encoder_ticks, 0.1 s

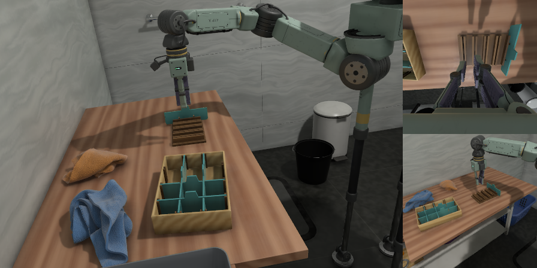R joints 60 111 -86 84 -70 96 35, 761 -144 140, 0 0 -100, -15 -99 0, 16. Torso joints 584. Camera 872 850 517, -14 -88 -45, -97 20 -10
2725,3310,1074,3000,1257,3144,2443,16,584

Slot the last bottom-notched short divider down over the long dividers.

2776,3299,1073,2964,1242,3154,2351,16,584
